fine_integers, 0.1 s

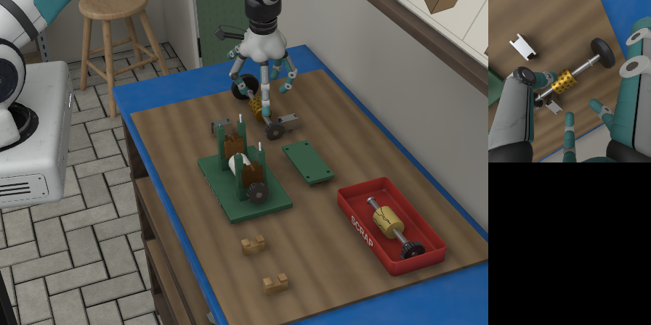R 543 463 100, -3 13 -99, 98 22 0, 73, tips 0 -45 147, 113 -37 129, 26 36 147, -26 36 147, -112 -36 130. Base. Camera 362 -1067 986, 7 81 -58, 99 -12 -6
54342,46280,9951,-18970,-23719,-1270,7339,0,-4494,14660,11299,-3655,12901,2600,3603,14664,-2634,3613,14675,-11153,-3612,13046,0,0,0

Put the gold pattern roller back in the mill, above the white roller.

54366,46292,9643,-18965,-23724,-1272,7368,0,-4534,14676,11320,-3626,12867,2645,3583,14657,-2596,3591,14667,-11364,-3688,12827,1,8,2
